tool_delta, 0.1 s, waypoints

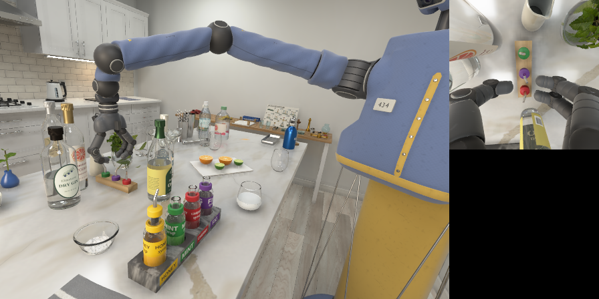R -380 318 785, 3 100 3, 50 -4 87, 37, tips 0 -31 159, 15 29 160, -15 29 160. Base. Camera 423, 3 29 96, 100 -9 0

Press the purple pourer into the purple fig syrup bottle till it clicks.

R501500514500501501501t500500500i500499500m500500500 B500500500
